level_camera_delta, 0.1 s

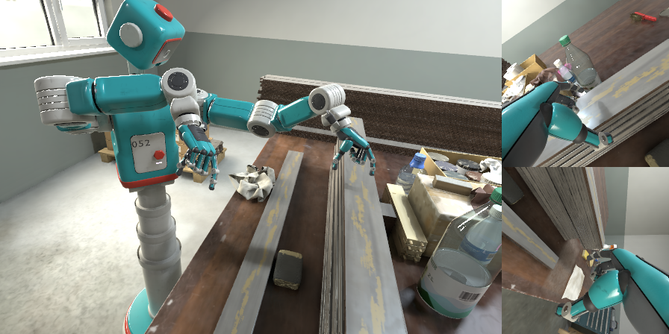R -83 251 403, -23 90 -37, 82 -3 -57, 47, tips 10 -8 80, 11 70 80, 4 29 49, -7 27 44, -14 26 39. L 232 270 501, -12 90 -41, -96 -1 27, 44, tips 10 4 81, 12 -70 80, 5 -29 44, -7 -28 39, -15 -27 35. Camera 534, 3 48 88, 100 -6 0

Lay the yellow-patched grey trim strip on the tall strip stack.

R500500500500500500499t500500500i500500500m500500499r500500499l500500500 L473491516500500500502t500503499i499500500m499500504r500501502l501500502
